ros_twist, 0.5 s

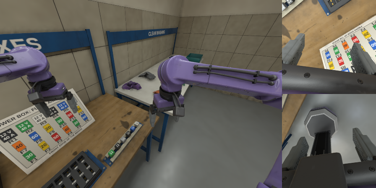R 386 -179 326, 0 0 -100, 0 -100 0, 94. L 521 237 342, 0 0 -100, 0 100 0, 94. Base. Head -13 34. Camera 138 -21 647, 80 -19 -57, -23 -97 0

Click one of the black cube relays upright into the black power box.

right_twist: {linear: {x: 0.000, y: 0.002, z: 0.001}, angular: {x: 0.00, y: 0.00, z: 0.00}}
right_gripper: {position: 0.094}
left_twist: {linear: {x: -0.001, y: 0.003, z: 0.000}, angular: {x: 0.00, y: 0.00, z: 0.00}}
left_gripper: {position: 0.094}
cmd_vel: {linear: {x: -0.001, y: 0.000}, angular: {z: 0.336}}
head: {pan: 0.00, tilt: 0.00}
